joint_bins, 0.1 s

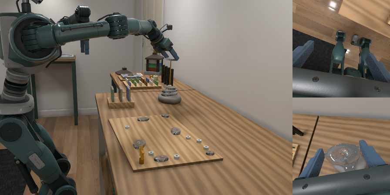R joints 100 22 -98 69 -110 55 45, 706 -98 237, 69 13 -71, 19 -98 1, 74. L joints 101 51 -75 130 -69 103 -97, 309 170 250, 0 0 -100, 0 -100 0, 110. Torso joints 412. Base. Camera 19 -1359 387, 39 89 -25, 92 -39 2

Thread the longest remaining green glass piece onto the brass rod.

127 128 127 128 127 127 129 142 128 128 128 128 128 128 128 255 128 128 128 128
